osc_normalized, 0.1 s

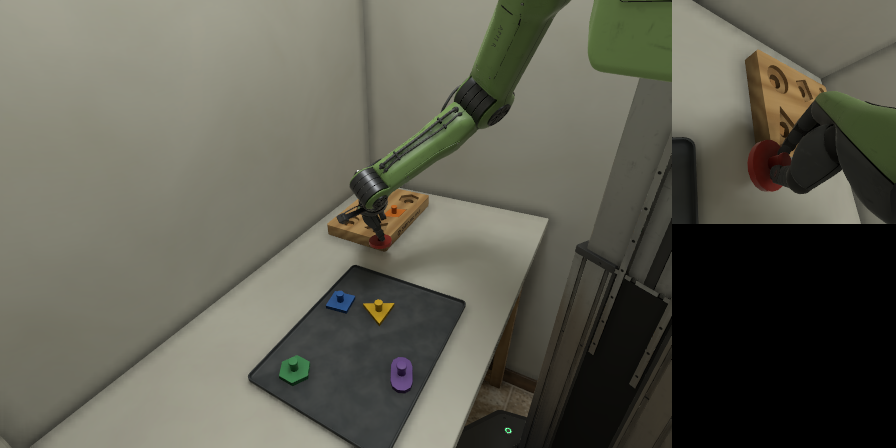R 175 -485 81, -33 6 -94, -15 -99 -1, 3, tips 15 34 124, 16 61 125, 7 45 63, -11 43 55. Base. Camera 550 264 632, -28 -81 -52, -92 38 -9

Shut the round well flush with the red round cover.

[0.014, -0.169, -0.002, -0.003, 0.014, 0.153, 1.00, 0.000, 0.000, 0.000, 0.000, 0.000, 0.000, 0.000, 0.000, 0.000, 0.000, 0.000, 0.000, 0.000, 0.000, 0.000]
